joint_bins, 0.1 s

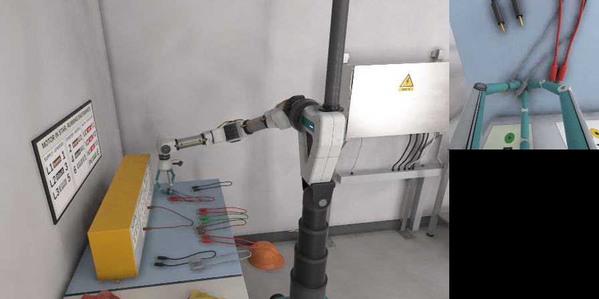R joints 54 44 -55 63 63 -85 -44, 640 -476 860, 0 -1 -100, 55 83 0, 16, tips 0 -17 198, 11 9 197, -10 8 198. Torso joints 463. Base. Camera 477 1030 1675, -10 -93 -36, -99 11 -3

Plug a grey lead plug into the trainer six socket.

128 129 128 130 128 127 129 30 128 128 128 129 129 129 128 128 128 128 128 128 128
